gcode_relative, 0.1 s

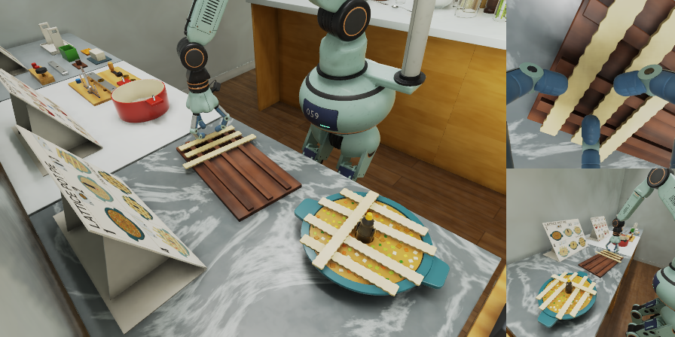R 420 -164 47, -1 0 -100, 16 99 0, 44, tips 0 -30 133, 26 15 132, -26 15 132. Base. Camera 872 581 597, -49 -59 -64, -73 68 -7

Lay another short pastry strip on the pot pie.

G91 G1 X0.0 Y-0.3 Z-2.5 A0.0 B0.0 C0.0 S44.4
